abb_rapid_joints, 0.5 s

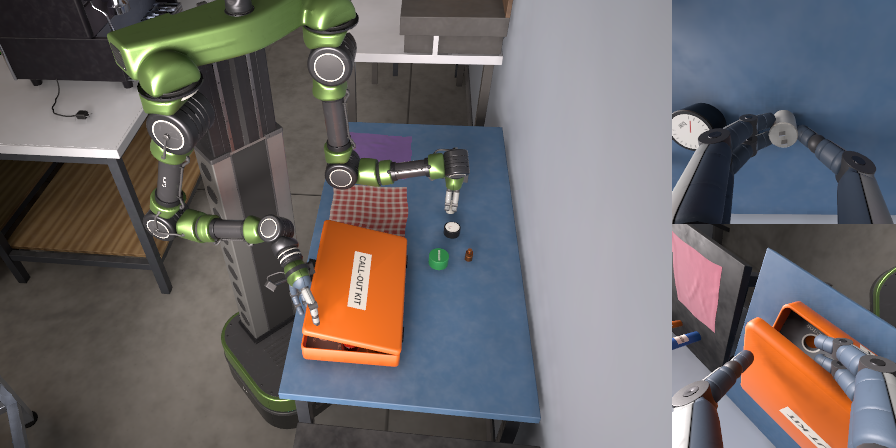R joints -33 -28 132 130 55 53, 414 -142 132, 47 -8 -88, -87 15 -48, 66, tips 0 -42 145, 12 41 147, -12 41 146. L joints 44 -4 107 -40 -97 -102, 291 521 35, 1 0 -100, -64 77 -1, 21, tips 0 21 145, 12 -17 146, -12 -18 146. Torso joints 673. Base. Camera 1193 -591 1334, -58 41 -70, 61 79 -5
T_ROB_R: MoveAbsJ [-32.8,-27.7,132.3,129.9,55.3,52.8], vmax, fine, tool0;
T_ROB_R: g_MoveTo 66.2;
T_ROB_R: Set_thumb [0.0,-42.5,145.5];
T_ROB_R: Set_index [11.5,41.0,146.6];
T_ROB_R: Set_middle [-11.5,40.6,146.1];
T_ROB_L: MoveAbsJ [44.1,-3.9,107.0,-39.8,-97.0,-101.8], vmax, fine, tool0;
T_ROB_L: g_MoveTo 21.1;
T_ROB_L: Set_thumb [0.0,20.7,144.6];
T_ROB_L: Set_index [11.5,-17.5,146.2];
T_ROB_L: Set_middle [-11.5,-17.5,146.3];
Set_torso [672.7];
Set_base [0.0,0.0,0.0];

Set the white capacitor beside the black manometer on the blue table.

T_ROB_R: MoveAbsJ [-33.0,-27.5,132.3,129.8,55.8,53.1], vmax, fine, tool0;
T_ROB_R: g_MoveTo 65.3;
T_ROB_R: Set_thumb [0.0,-42.2,145.5];
T_ROB_R: Set_index [11.5,41.5,146.6];
T_ROB_R: Set_middle [-11.5,39.6,147.1];
T_ROB_L: MoveAbsJ [44.2,-3.8,106.6,-39.8,-96.8,-101.7], vmax, fine, tool0;
T_ROB_L: g_MoveTo 24.6;
T_ROB_L: Set_thumb [0.0,23.3,144.8];
T_ROB_L: Set_index [11.5,-19.6,146.3];
T_ROB_L: Set_middle [-11.5,-19.7,146.3];
Set_base [0.0,0.1,0.0];
